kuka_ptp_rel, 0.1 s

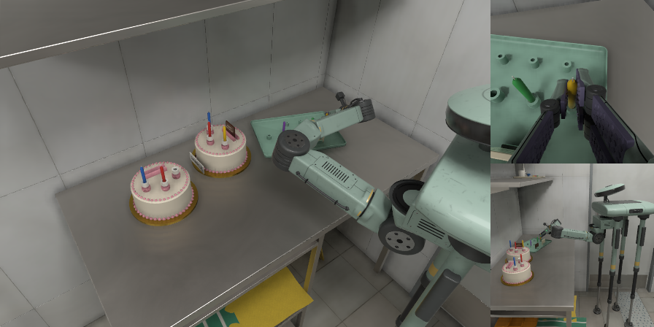R joints -9 103 89 114 130 77 -84, 689 -428 69, 69 -37 -62, -48 -88 -1, 8. Torso joints 593. Base. Camera 174 712 897, 48 -57 -67, -77 -64 0

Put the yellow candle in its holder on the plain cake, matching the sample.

PTP_REL {A1 -0.34, A2 0.68, A3 -1.18, A4 -0.13, A5 -1.24, A6 0.32, A7 0.79}
GRIP(0.1)
